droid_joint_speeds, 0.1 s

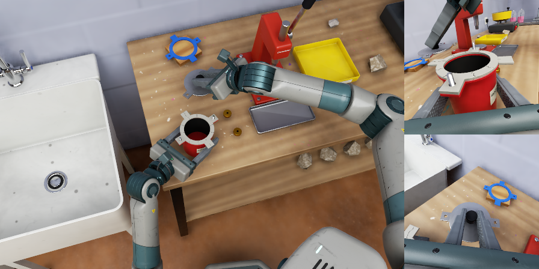R joints 76 18 -75 97 -129 61 36, 723 107 120, 52 52 -68, 70 -71 0, 24. L joints 3 9 2 129 -127 67 -31, 577 115 43, 69 -67 -26, -70 -72 0, 89. Torso joints 698. Base. Camera 76 168 1055, 44 -5 -90, -9 -100 1

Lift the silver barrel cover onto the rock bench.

[-0.17, 0.00, -0.17, -0.46, 0.36, -0.58, -0.80, 1.00, 0.01, 0.00, 0.00, 0.01, 0.00, 0.01, 0.01, 0.38, -0.004, 0.000, 0.000, 0.00]
